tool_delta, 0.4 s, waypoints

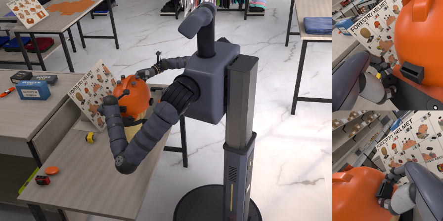R -244 938 1622, -26 18 -95, -96 0 26, 29, tips 14 24 124, 23 68 125, 5 68 125, -10 43 56, -22 42 51. L -367 966 1346, 8 97 25, 65 14 -75, 27, tips 15 -27 123, 24 -69 126, 5 -68 125, -9 -41 57, -22 -41 52. Base. Camera 1163, -5 58 81, 100 9 0

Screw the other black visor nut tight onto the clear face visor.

R499500500500500500485t505543480i497474490m500479491r500500500l500500500 L503500500518490427477t502481496i498511498m501509497r499501503l502502503 B500500500
